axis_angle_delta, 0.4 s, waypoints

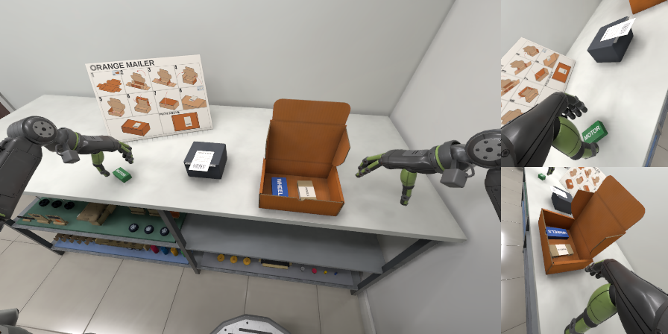R 478 -294 916, -1 1 -100, 71 71 0, 96, tips 15 -14 122, 21 107 124, 4 108 124, -13 108 121, -28 105 101. L 511 497 863, 5 7 -100, -86 51 0, 61, tips 14 -9 125, 22 -85 126, 4 -84 125, -13 -85 122, -27 -87 109. Base. Head 7 46. Camera 102 10 1337, 69 8 -72, 12 -99 0

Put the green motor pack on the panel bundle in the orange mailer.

right position: 0.0 0.0 0.0; rotation: 0.95 0.30 0.07 0.1; thumb: 0.0 0.0 -0.1; middle: 0.0 0.0 0.0; ring: 0.0 0.0 0.0; little: 0.0 0.0 0.0
left position: 0.3 1.8 -0.5; rotation: 0.17 0.05 0.98 2.5; gripper: 6.1; thumb: 0.0 0.1 0.0; index: 0.0 -0.1 0.0; middle: 0.0 0.0 0.0; ring: 0.0 0.0 0.0; little: 0.0 -0.1 -0.1
base: 0.0 0.0 0.0
